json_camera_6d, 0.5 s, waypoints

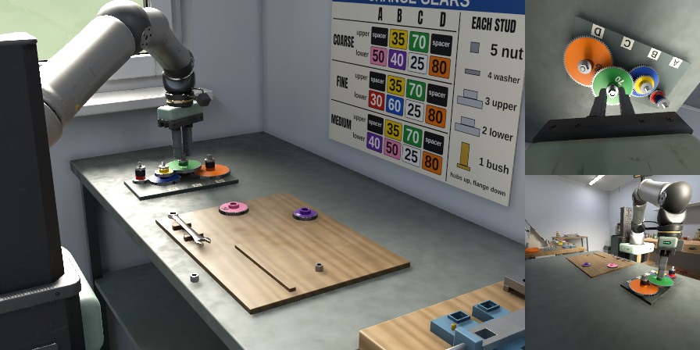R -197 -56 1551, 1 95 31, -62 26 -75, 21. Base. Camera 506, -1 -95 -32
{"arm": {"position": [-0.197, -0.056, 1.551], "rotation": [0.788, 0.184, -0.587, -0.615, 0.256, -0.746], "gripper": 0.021}, "base": [0.000, 0.000, 0.000]}

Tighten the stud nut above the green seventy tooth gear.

{"arm": {"position": [-0.198, -0.056, 1.551], "rotation": [0.944, -0.116, 0.307, 0.328, 0.295, -0.897], "gripper": 0.021}, "base": [0.000, 0.000, 0.000]}
